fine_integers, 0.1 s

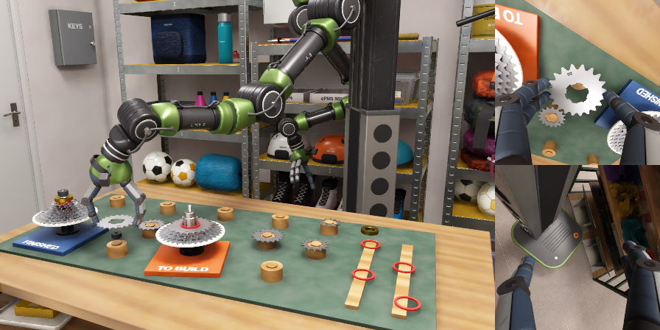R 92 -142 844, -4 56 -82, 63 66 42, 126, tips 0 -75 146, 12 74 147, -12 74 147. L 667 586 995, 0 0 -100, 100 -4 0, 77, tips 0 47 145, 12 -47 147, -12 -47 147. Base. Camera 427 1541 1352, -6 -97 -24, -100 7 -2
9205,-14236,84382,-9185,-26387,-7951,12610,0,-7485,14559,1152,7368,14672,-1151,7368,14672,66671,58623,99470,-22681,-21706,54,7692,0,4658,14548,1152,-4741,14664,-1152,-4746,14667,0,0,0

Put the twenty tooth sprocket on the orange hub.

9210,-14231,84381,-9183,-26393,-7967,12610,0,-7483,14560,1152,7360,14675,-1151,7360,14675,63706,59185,104338,-23605,-20695,73,6195,0,4095,14546,1152,-4260,14667,-1151,-4265,14670,-7,7,1
